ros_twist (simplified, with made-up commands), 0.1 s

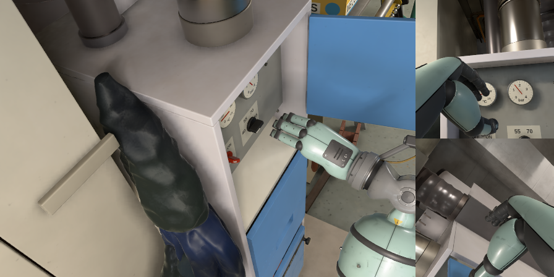R 442 -205 1510, 59 80 -7, 80 -60 -7, 96, tips 15 -12 123, 21 106 124, 4 106 125, -13 107 122. L 536 229 1400, 82 -33 -47, -57 -35 -75, 40, tips 15 -20 124, 21 -74 126, 4 -75 125, -12 -75 122. Camera 314 633 1897, 53 -44 -73, -77 -61 -19

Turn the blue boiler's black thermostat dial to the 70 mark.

right_twist: {linear: {x: 0.000, y: 0.000, z: 0.000}, angular: {x: 0.00, y: 0.00, z: 0.00}}
right_gripper: {position: 0.096}
right_thumb: {thumb_x: 0.000, thumb_y: 0.000, thumb_z: 0.000}
right_index: {index_x: 0.000, index_y: 0.000, index_z: 0.000}
right_middle: {middle_x: 0.000, middle_y: 0.000, middle_z: 0.000}
right_ring: {ring_x: 0.000, ring_y: 0.000, ring_z: 0.000}
left_twist: {linear: {x: 0.071, y: -0.107, z: -0.128}, angular: {x: 0.57, y: -0.29, z: 0.26}}
left_gripper: {position: 0.040}
left_thumb: {thumb_x: 0.000, thumb_y: 0.000, thumb_z: 0.000}
left_index: {index_x: 0.000, index_y: 0.000, index_z: 0.000}
left_middle: {middle_x: 0.000, middle_y: 0.000, middle_z: 0.000}
left_ring: {ring_x: 0.000, ring_y: 0.000, ring_z: 0.000}
